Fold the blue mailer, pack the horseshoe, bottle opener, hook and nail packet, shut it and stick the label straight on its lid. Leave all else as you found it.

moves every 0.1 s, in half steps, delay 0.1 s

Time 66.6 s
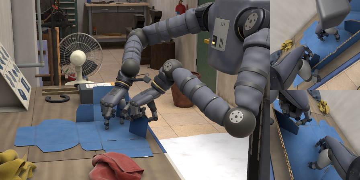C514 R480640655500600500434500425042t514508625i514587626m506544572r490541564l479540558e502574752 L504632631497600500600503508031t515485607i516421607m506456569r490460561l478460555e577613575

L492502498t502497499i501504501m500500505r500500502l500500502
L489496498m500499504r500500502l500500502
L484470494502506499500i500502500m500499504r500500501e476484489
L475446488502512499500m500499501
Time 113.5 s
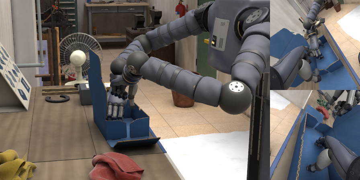C514 R484640657499600498489498401082t515497624i521594625m504595625r488595621l473594607e507581757 L492613624492598517536519409029t516483607i516422607m506456574r490460566l479461559e568589555

Rt500511501
Rm499496501
Rt499500500m500501499 L502500499
Rm501502499
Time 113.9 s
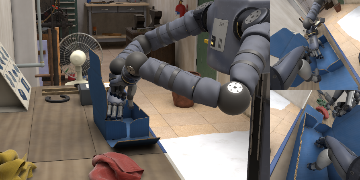C514 R484640657499600498489498401074t516504625i521594625m503592627r488595621l473594607e507581757 L491613624493598518536519409029t516483607i516422607m506456574r490460566l479461559e568589555

R501508502t500498500 L498502504
R502520506502500496500t500497500 L488502529496500498500
R503534512504500495500t500497500 L480504556492500495500
R503536515t501497500 L477508570491500497500
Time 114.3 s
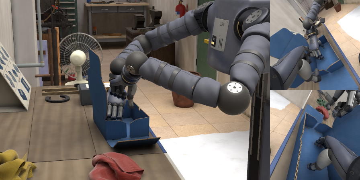C514 R484640656499600499489499401076t514503624i521594625m504594626r488595621l473594607e507581757 L491613626493598517536518408029t516483607i516422607m506456574r490460566l479461559e566589556

Rt501496500 L474512567493500497500
Rt501494500 L481510541496500498500
Rt502493500 L493504507
Rt502492500 L508494461503500501500
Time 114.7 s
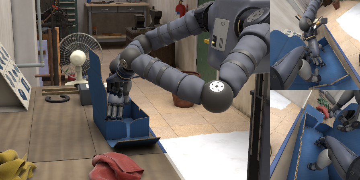C514 R484640657500600500489500401075t514504624i521594625m504595625r488595621l473594607e506581756 L488614638495599512536513408029t516483607i516422607m506456574r490460566l479461559e557590564

L522488424507500503500
Rt502491500 L529494405508500502500
Rt502490499 L529502402508500502500
Rt502490499m500500501 L528488408507500503500
